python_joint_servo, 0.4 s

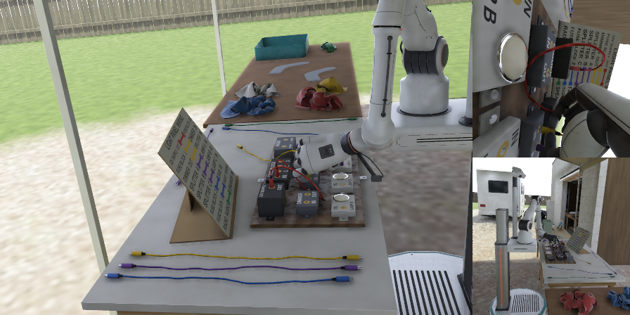R joints -64 38 129 -108 76 75, 435 217 60, 36 -76 -54, 90 43 0, 0, tips 25 53 154, 28 79 156, 9 62 98, -14 57 88, -30 57 79. Torso joints 586. Base. Camera 318 1668 687, 21 -91 -36, -98 -18 -11
arm.servo_j([-1.117, 0.659, 2.248, -1.887, 1.324, 1.309])
arm.gripper.move(0.000)
arm.move_thumb(0.025, 0.053, 0.154)
arm.move_index(0.028, 0.079, 0.156)
arm.move_middle(0.009, 0.062, 0.098)
arm.move_ring(-0.014, 0.057, 0.088)
arm.move_little(-0.030, 0.057, 0.079)
torso.move(0.586)
base.move(0.000, 0.000, 0.000)

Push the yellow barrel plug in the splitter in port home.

arm.servo_j([-1.117, 0.659, 2.249, -1.886, 1.322, 1.309])
arm.move_thumb(0.027, 0.069, 0.146)
arm.move_index(0.029, 0.062, 0.147)
arm.move_middle(0.009, 0.062, 0.092)
arm.move_ring(-0.015, 0.058, 0.081)
arm.move_little(-0.030, 0.058, 0.075)
